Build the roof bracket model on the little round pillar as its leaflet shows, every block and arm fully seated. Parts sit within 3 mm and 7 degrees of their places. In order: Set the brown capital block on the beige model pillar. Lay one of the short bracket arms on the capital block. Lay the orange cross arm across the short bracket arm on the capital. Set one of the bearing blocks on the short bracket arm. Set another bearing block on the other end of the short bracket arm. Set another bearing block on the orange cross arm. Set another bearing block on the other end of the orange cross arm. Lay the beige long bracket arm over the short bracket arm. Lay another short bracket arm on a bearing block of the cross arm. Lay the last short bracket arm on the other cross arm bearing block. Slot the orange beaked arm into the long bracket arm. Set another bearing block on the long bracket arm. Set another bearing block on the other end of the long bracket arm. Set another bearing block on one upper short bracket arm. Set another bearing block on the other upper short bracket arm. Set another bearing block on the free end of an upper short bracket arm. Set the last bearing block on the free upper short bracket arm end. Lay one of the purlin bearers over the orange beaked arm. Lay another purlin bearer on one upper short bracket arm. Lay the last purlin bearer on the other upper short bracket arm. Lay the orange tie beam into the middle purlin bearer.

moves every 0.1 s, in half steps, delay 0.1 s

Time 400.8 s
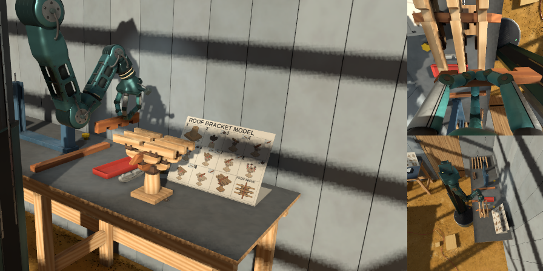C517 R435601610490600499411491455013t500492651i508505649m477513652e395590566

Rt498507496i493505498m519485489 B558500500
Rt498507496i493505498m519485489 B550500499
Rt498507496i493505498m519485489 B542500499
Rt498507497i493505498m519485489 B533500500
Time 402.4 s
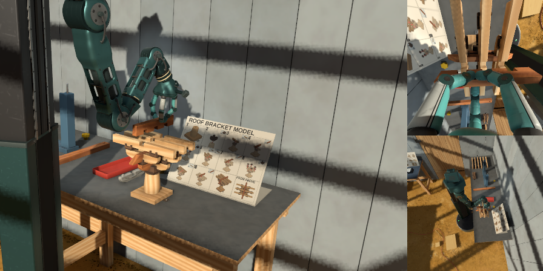C517 R465601609491600499411491455013t500492651i508505649m477513652e429590564

R502506499t498507496i493505498m519485489
R502526499t498507496i493505498m519485489
R502542499t498507496i493505498m519485489
R500532500t498507497i493505498m519485489
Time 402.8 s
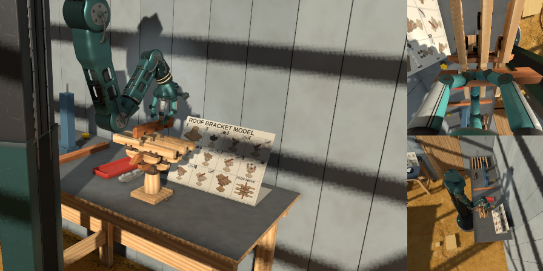C517 R466605609490600499411491455013t500492651i508505649m477513652e428591563

R500512500t498507497i493505498m519485489
Rt498507497i493505498m519485489
R500500500t498507496i493505498m519485489
R500500500502502499500t498507496i493505498m519485489
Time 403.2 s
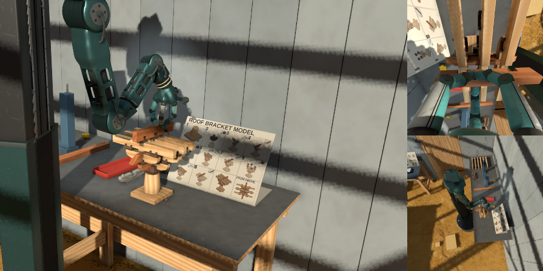C517 R466608609491600499411491455013t500492651i508505649m477513652e427592560

R500506500500502497500t498507496i493505498m519485489
R499510498499502496500t498507496i493505498m519485489
R497512500t498507496i493505498m519485489
R498510501t498507496i493505498m519485489
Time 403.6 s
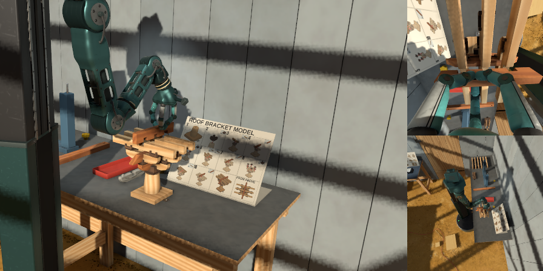C517 R466609609493600499411493456013t500492651i508505649m477513652e426592559

R501508502t498507497i493505499m519485489
R502508499t498507497i493505499m519485489
Rt498507496i493505498m519485489
R500504500t498507496i493505498m519485489
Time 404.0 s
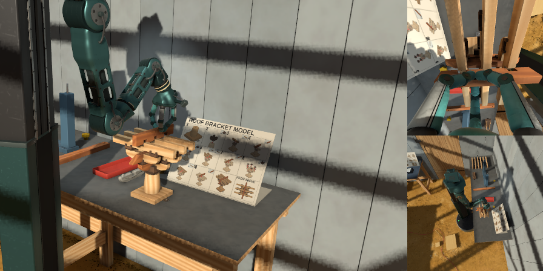C517 R466611609493600499411493456013t500492651i508505649m477513652e425592558

Rt498507496i493505498m519485489
R500500500t498507496i493505498m519485489
Rt498507496i493505498m519485489
Rt498507497i493505498m519485489
R500500500t498507497i493505498m519485489
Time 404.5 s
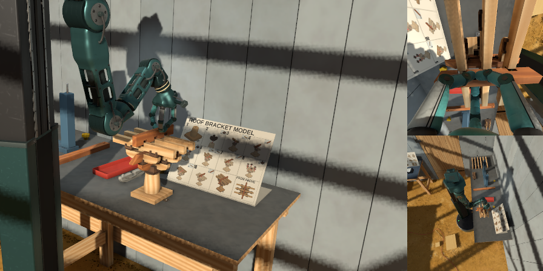C517 R466611609493600499411493456013t500492651i508505649m477513652e425592558

R500504500t498507496i493505498m519485489
R498510501500498500500t498507496i493505498m519485489
R498510501t498507496i493505498m519485489
R500508500t498507496i493505498m519485489
